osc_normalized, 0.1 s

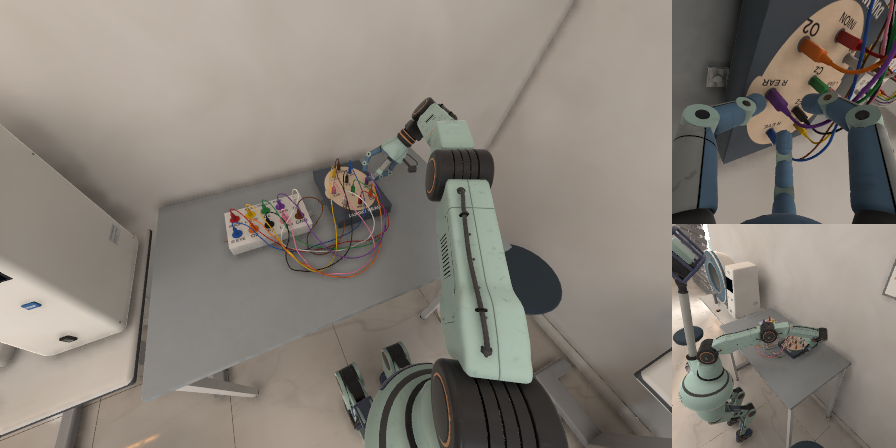R 604 -178 82, 8 63 -77, 11 76 64, 40, tips 0 -28 147, 24 14 147, -24 14 146. Base. Head -22 52. Camera 46 182 629, 57 -23 -79, -37 -93 0

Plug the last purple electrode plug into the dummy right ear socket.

[-0.014, -0.018, 0.027, 0.000, 0.000, 0.000, 0.45, 0.000, 0.000, 0.000, 0.000, 0.000, 0.000, 0.000, 0.000, 0.000, 0.000, 0.000, 0.000, 0.000, 0.000]
